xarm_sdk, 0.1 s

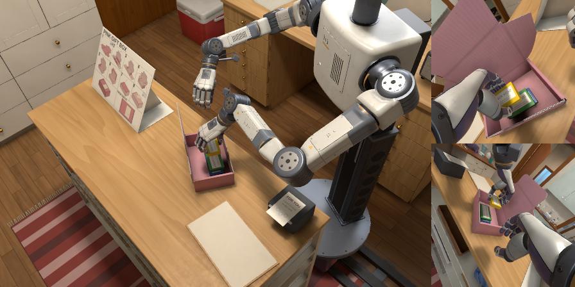R 468 -290 976, 14 21 -97, 54 80 26, 34, tips 15 23 124, 21 71 125, 4 72 125, -12 71 122, -27 74 109. L 523 -99 957, -1 0 -100, -99 14 1, 45, tips 16 -15 124, 21 -75 125, 4 -75 125, -12 -74 122, -28 -71 109. Base. Camera 732 832 2092, -15 -62 -77, -95 32 -7
right.set_servo_cartesian([467.9, -289.6, 975.5, 165.1, -0.1, 146.2])
right.set_gripper_position(298)
right.move_thumb(15.4, 22.7, 124.1)
right.move_index(21.1, 71.0, 124.9)
right.move_middle(3.8, 71.6, 124.9)
right.move_ring(-12.5, 71.5, 121.6)
right.move_little(-27.2, 73.8, 109.4)
left.set_servo_cartesian([523.3, -98.9, 957.2, 179.6, 0.2, -97.8])
left.set_gripper_position(398)
left.move_thumb(15.8, -14.9, 124.2)
left.move_index(21.4, -75.0, 125.4)
left.move_middle(3.7, -74.8, 125.2)
left.move_ring(-12.2, -74.2, 121.5)
left.move_little(-28.1, -71.0, 109.2)
base.move(0.0, 0.0, 0.0)

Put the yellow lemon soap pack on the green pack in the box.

right.set_servo_cartesian([467.8, -288.9, 975.9, 165.0, 0.0, 146.2])
right.set_gripper_position(294)
right.move_index(21.0, 70.6, 124.8)
right.move_middle(4.2, 71.2, 124.9)
right.move_ring(-12.6, 71.4, 121.7)
right.move_little(-27.1, 73.8, 109.4)
left.set_servo_cartesian([523.3, -101.1, 923.2, 179.9, 0.1, -97.4])
left.set_gripper_position(266)
left.move_thumb(16.6, -33.0, 121.1)
left.move_index(21.1, -64.6, 123.5)
left.move_middle(3.8, -69.5, 124.1)
left.move_ring(-12.7, -72.0, 121.6)
left.move_little(-28.0, -70.9, 109.2)
base.move(0.1, 0.2, 0.0)
